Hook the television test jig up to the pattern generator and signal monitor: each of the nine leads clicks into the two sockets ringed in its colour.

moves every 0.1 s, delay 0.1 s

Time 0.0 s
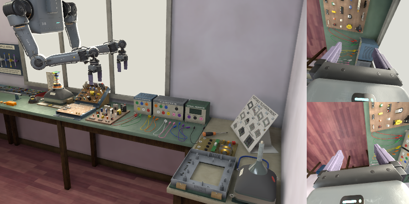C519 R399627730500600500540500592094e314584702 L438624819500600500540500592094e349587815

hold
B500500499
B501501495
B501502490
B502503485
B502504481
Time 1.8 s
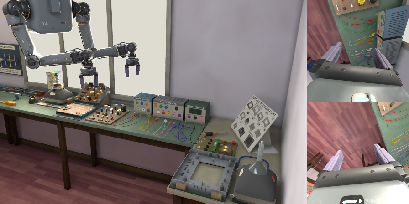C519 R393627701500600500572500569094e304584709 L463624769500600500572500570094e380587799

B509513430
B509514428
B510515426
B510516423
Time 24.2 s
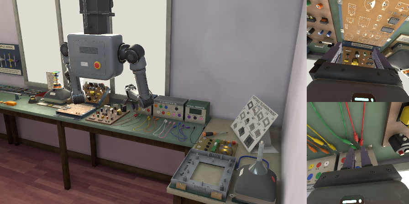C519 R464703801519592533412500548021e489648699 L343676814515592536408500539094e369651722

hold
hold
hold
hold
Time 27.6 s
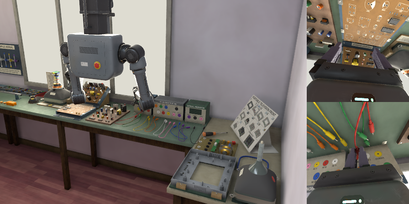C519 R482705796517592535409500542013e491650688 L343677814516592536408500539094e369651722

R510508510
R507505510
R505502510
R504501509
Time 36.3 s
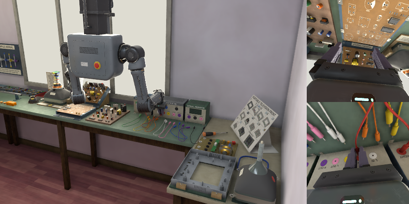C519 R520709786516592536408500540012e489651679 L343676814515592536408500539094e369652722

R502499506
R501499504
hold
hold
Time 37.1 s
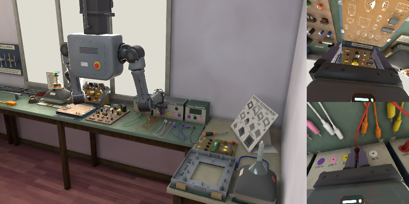C519 R521709789516592535408500540012e490651683 L343676814515592536408500539094e369652722

R505495512
R505494513503500499500
R506493514504500498500
R507493516
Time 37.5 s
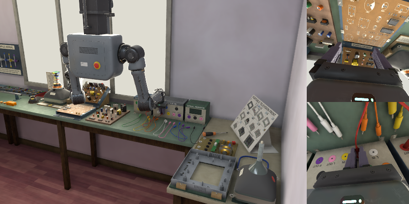C519 R522709790516592535409500541012e491650685 L343677813515592535408500539094e369652722

R508492517
R508493516
R507494514
R503497506503500500500
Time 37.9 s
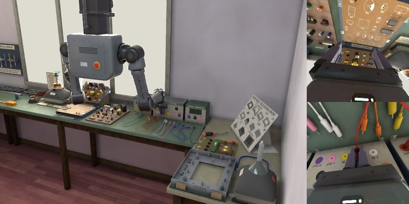C519 R522709790516592535408501540012e491650686 L342677813515592535408500539094e369652722

R500500499501500500500
R499501498500500500500
R499501498
hold
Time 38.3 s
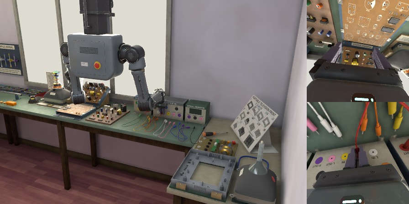C519 R522709790516592535408500540012e490650684 L343676814515592536408500539094e369652722

hold
R499501498500500500510
R499501498500500500509
hold
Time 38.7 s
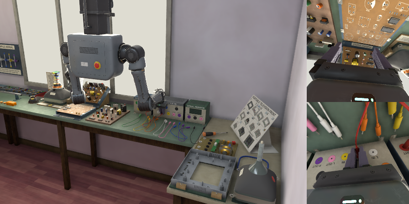C519 R522709790516592536408500540012e490650684 L343676814515592536408500539094e369652722

hold
hold
hold
R499495498
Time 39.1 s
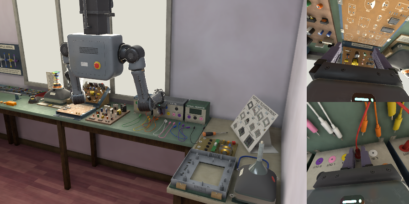C519 R521709790516592536408500540021e490650684 L343676814515592536408500539094e369652722

R497486495
R490483494
R479486495499499500500
R467492497499498500500
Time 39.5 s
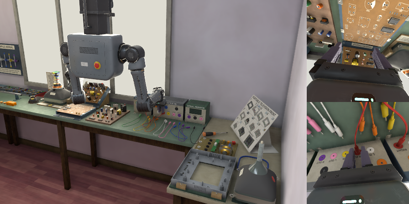C519 R518704788516592536408500540021e488651682 L343676814515592536408500539094e369652722

R457498501500498500500
R455503502500497500500
R458503502501497500500
R466502501
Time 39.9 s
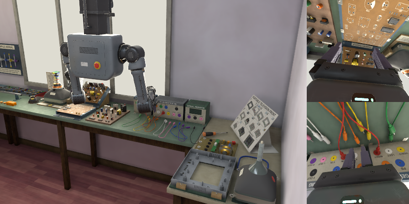C519 R500703788514592536407500536021e489651678 L343676814515592536408500539094e369652722

R476502501500499500500
R486501501
R494500501
hold
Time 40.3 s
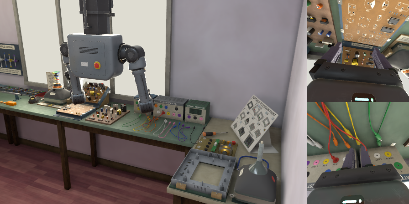C519 R491703788514592536406501535021e491650678 L343676814515592536408500539094e369652722

hold
hold
R503503507500496501500
R506507514500494501500
R506514514500494500500
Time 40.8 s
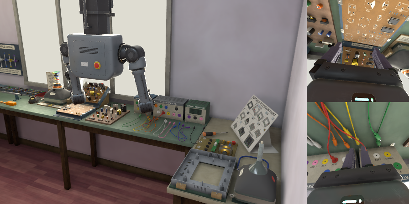C519 R491704789513592537405500533021e490651679 L343676814515592536408500539094e369652722

R505521511500495499500
R503524505
R501522501
R500518499
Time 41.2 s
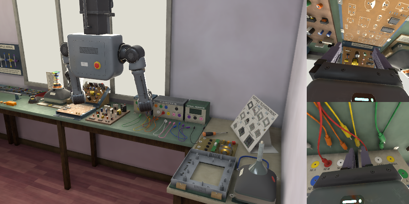C519 R493712794510592537403500526021e490651684 L343676814515592536408500539094e369652722

R500513499
R499507495
R497502490500500500479
R497501492
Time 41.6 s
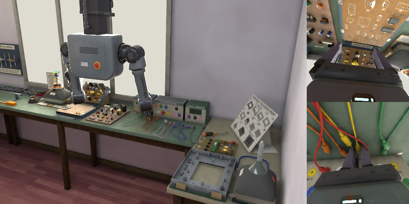C519 R493718793510592538403500526021e490650683 L343676814515592536408500539094e369652722

R498501497
hold
hold
hold
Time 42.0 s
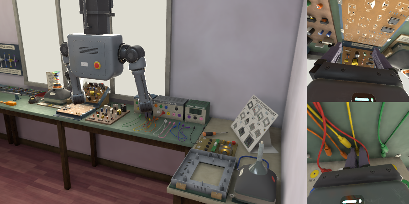C519 R492718791510592538403500526013e490650681 L343676814515592536408500539094e369652722

hold
hold
R500489500
R499478500500501500500
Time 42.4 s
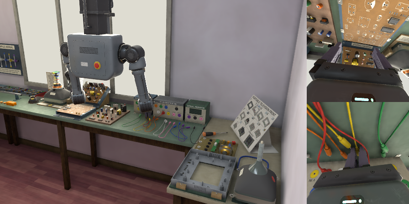C519 R492718791510592538404500526013e490650682 L343676814515592536408500539094e369652722

R496473502500502500500
R491473504500502500500
R480479510500504500500
R468488515500505500500
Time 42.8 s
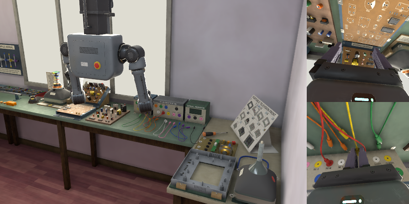C519 R490708792511592537404500528013e489651681 L343676814515592536408500539094e369652722

R460496518500505500500
R458501519500505501500
R462503518500505501500
R469503517500504500500
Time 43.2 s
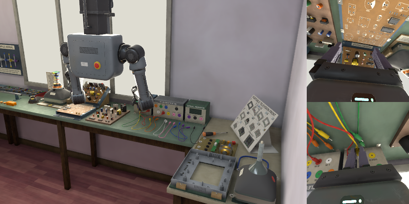C519 R474705799514592536407500536013e490650691 L343676814515592536408500539094e369652722

R483507516
R495510515
R502507512
R504503510
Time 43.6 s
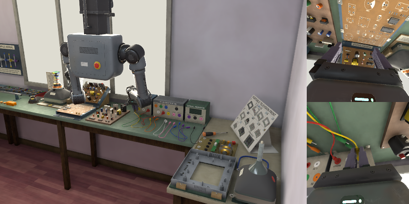C519 R465708806515592536408500539013e486648701 L343676814515592536408500539094e369652722

R504501509
R504500509
R504499508
R503499506
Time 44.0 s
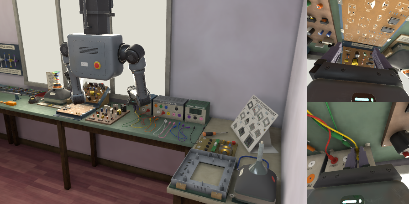C519 R467709810515592536408500539013e485648705 L343676814515592536408500539094e369652722

R501499504501500500500
hold
hold
R502498506
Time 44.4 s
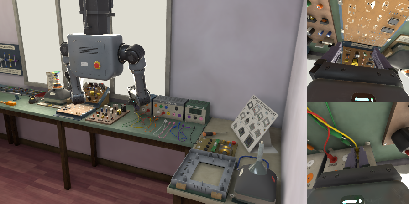C519 R468709811515592536408500540013e484647706 L343676814515592536408500539094e369652722

R504497510502500499500
R504496512503500499500e505496507
R505494513
R505493513503500499500
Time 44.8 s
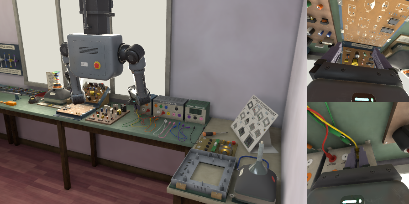C519 R468709813516592536408500540013e485647707 L343677814515592536408500539094e369651722

R506493515
R507492516505500499500
R507492517
hold
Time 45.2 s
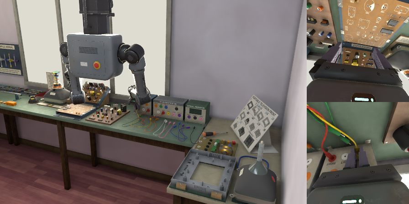C519 R469709813516592536408501539013e485646708 L342677813515592535408500539094e369651722

R506493515504500499500
R502496507502500500500
R499499500500500501500
R498500499
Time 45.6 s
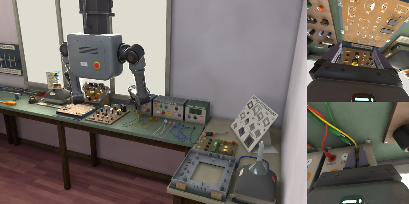C519 R469709813516592536408500540013e485646708 L343677813515592535408500539094e369651722

hold
R499500499
hold
R498500499500500500510
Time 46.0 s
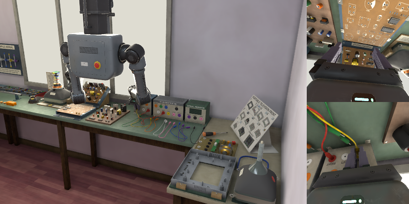C519 R469709813515592536408500540013e485647707 L343676814515592536408500539094e369651722

R498500499500500500508
hold
hold
hold
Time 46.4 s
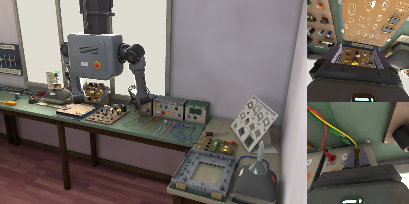C519 R468709813516592536408500540022e485647707 L343676814515592536408500539094e369651722

hold
R501499499
R499492496
R498485493
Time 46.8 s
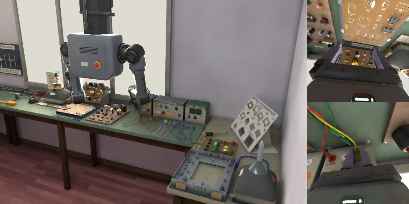C519 R468708813515592536408500540021e485647707 L343676814515592536408500539094e369651722

R500485488499498500500
R503489485499495500500
R504494483500491500500
R506498482500487500500
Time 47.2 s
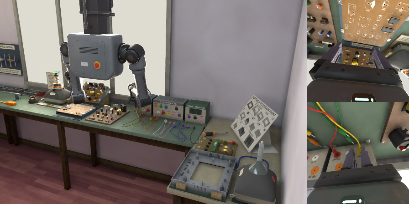C519 R468702807513592536406500535021e487648702 L343676814515592536408500539094e369651722

R507501479500485500500
R508503478500485500500
R508503479500486500500
R507502482500488500500
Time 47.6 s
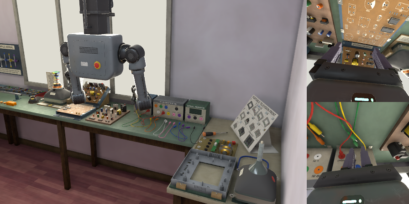C519 R472703798505592538401500513021e487650690 L343676814516592536408500539094e369651722

R504501487501491500500
R503501492500494500500
R502501496
hold
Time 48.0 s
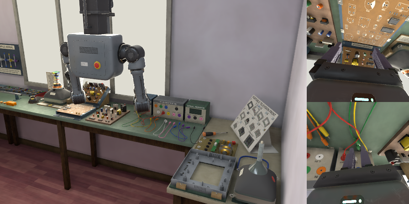C519 R474703793500592539400500500021e485651682 L343676814515592536408500539094e369651722

hold
hold
R501501509500499500500
R502503519
R503503528500499500500
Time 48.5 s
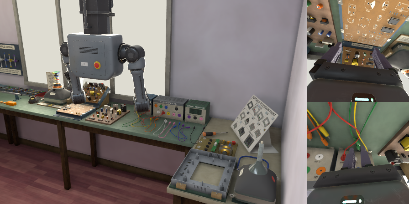C519 R474704794500592539400500500021e484651684 L343677814515592536408500539094e369651722

R503505530500498500500
R503513523
R502521514
R501523505
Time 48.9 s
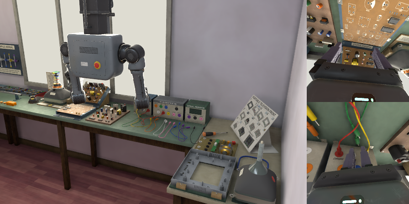C519 R475707806499592539400500498021e484650695 L343676814515592536408500539094e369651722

R500521501
R500518499
R500513499
R500507495
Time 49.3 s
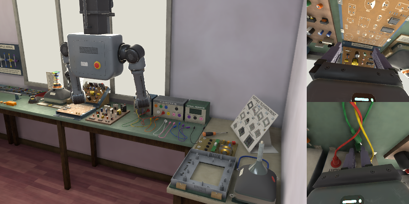C519 R475717807499592538400500498021e485649698 L343676814515592536408500539094e369651722

R500502491501500500479
R499500493
R498500497
hold
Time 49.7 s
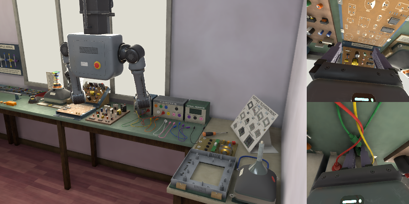C519 R475718804499592539400500498021e486650695 L343676814515592536408500539094e369651722

hold
hold
hold
hold
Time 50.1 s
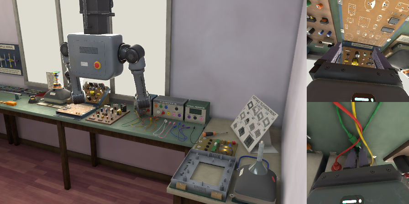C519 R475718804499592539400500498012e486650695 L343676814515592536408500539094e369651722

hold
R499493499
R499486497
R499481495
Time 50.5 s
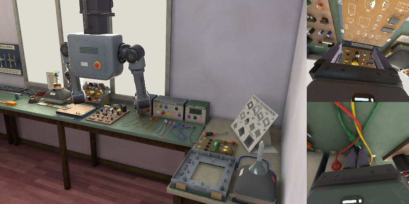C519 R474716804499592539400500498012e485650695 L343676814515592536408500539094e369651722

R498480495
R498481496
R498484497
R499491498
